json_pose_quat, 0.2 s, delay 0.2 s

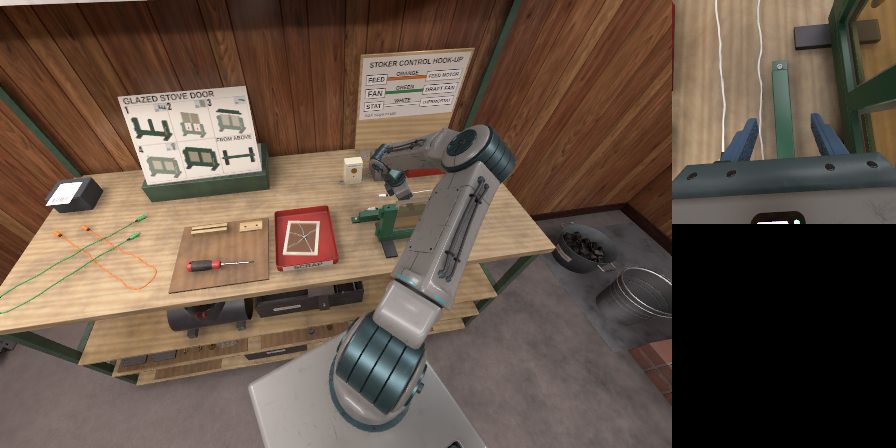R 486 -442 78, -17 -47 -86, -95 32 1, 64. Base. Head -28 50. Camera -8 114 777, 57 -30 -77, -47 -88 0
{"arm": {"position": [0.486, -0.442, 0.078], "rotation": [0.215, 0.564, -0.783, 0.149], "gripper": 0.064}, "base": [0.000, 0.000, 0.000], "head": [-0.489, 0.872]}

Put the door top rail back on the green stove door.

{"arm": {"position": [0.499, -0.408, 0.043], "rotation": [0.213, 0.563, -0.784, 0.152], "gripper": 0.048}}
